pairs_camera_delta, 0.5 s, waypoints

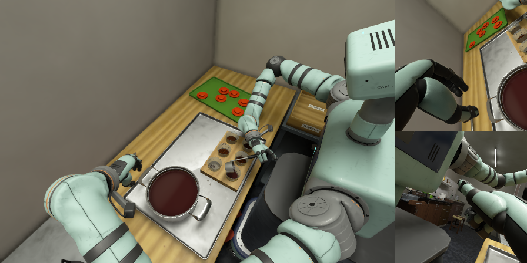R 265 135 718, 37 93 -2, -33 12 -94, 0, tips 54 80 67, 19 38 47, 4 38 45. L -171 120 513, 1 51 86, -17 85 -50, 27, tips 12 -19 105, 17 -58 105, 4 -59 105. Base. Camera 772, -2 -65 -76

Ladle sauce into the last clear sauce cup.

R: position x=-77 y=-20 z=-62 rotation rx=-4.9 ry=+17.6 rz=-11.2 thumb thumb_x=+0 thumb_y=+0 thumb_z=+0 index index_x=+0 index_y=+2 index_z=+0 middle middle_x=+0 middle_y=+2 middle_z=+0 | L: position x=+0 y=+0 z=+0 grip=-1 thumb thumb_x=+0 thumb_y=+0 thumb_z=+0 index index_x=-1 index_y=+0 index_z=+0 middle middle_x=+0 middle_y=+0 middle_z=+0 | base forward=+0 left=+0 turn_left=+0.0
